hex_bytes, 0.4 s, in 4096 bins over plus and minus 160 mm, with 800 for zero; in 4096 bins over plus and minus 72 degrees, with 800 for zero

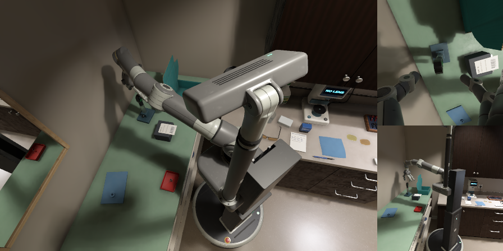R -409 1008 912, -2 100 2, 83 3 -56, 90, tips 0 -57 176, 30 125 157, 0 55 178, -30 125 157. Base. Camera 2153, -6 85 53, 100 7 0

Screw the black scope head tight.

7409706918C883C64D684800800800800800800800800800800800800800800800
